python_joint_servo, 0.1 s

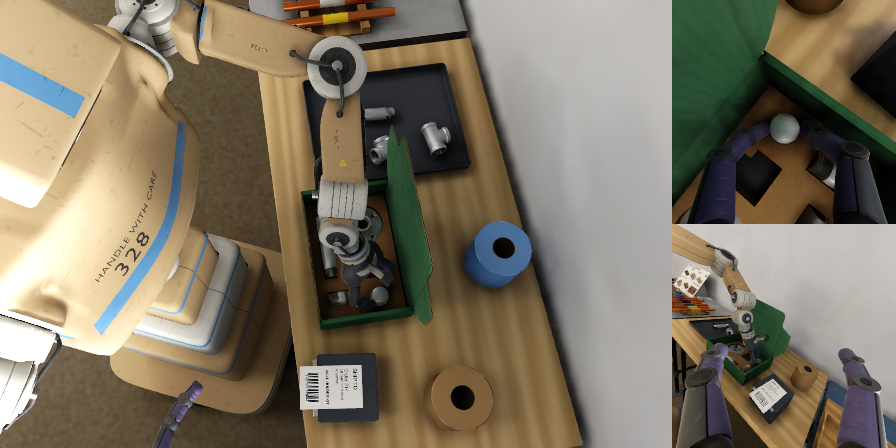R joints -31 47 53 141 -48 29 145, 306 -266 348, 56 82 -7, 80 -52 29, 126, tips 0 -74 146, 0 74 147. L joints 86 7 -117 86 -44 -25 -132, 473 49 35, 42 -21 -88, -45 -89 0, 32, tips 0 25 146, 0 -23 147. Torso joints 527. Base. Camera 446 -231 1181, -8 33 -94, 97 26 1
right.servo_j([-0.543, 0.812, 0.929, 2.461, -0.833, 0.504, 2.535])
right.gripper.move(0.126)
right.move_thumb(0.000, -0.074, 0.146)
right.move_index(0.000, 0.074, 0.147)
left.servo_j([1.509, 0.120, -2.046, 1.497, -0.764, -0.428, -2.297])
left.gripper.move(0.032)
left.move_thumb(0.000, 0.025, 0.146)
left.move_index(0.000, -0.023, 0.147)
torso.move(0.527)
base.move(0.000, 0.000, 0.000)

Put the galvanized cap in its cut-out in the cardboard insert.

right.servo_j([-0.544, 0.812, 0.931, 2.462, -0.833, 0.505, 2.536])
left.servo_j([1.537, 0.141, -2.033, 1.548, -0.794, -0.432, -2.271])
left.gripper.move(0.040)
left.move_thumb(0.000, 0.030, 0.146)
left.move_index(0.000, -0.028, 0.147)
